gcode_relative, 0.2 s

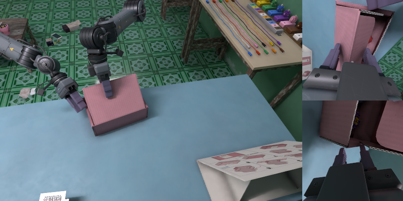R 541 -136 74, 77 34 -55, 39 43 81, 37. L 547 -19 145, 39 2 -92, -92 -5 -39, 60. Base. Camera 1069 -79 748, -54 27 -79, 38 92 6

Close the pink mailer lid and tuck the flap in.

T1 G91 G1 X0.0 Y0.0 Z0.0 A0.0 B0.0 C0.0 S36.0
T2 G91 G1 X-1.5 Y0.0 Z-15.9 A-0.2 B2.4 C-0.1 S59.9
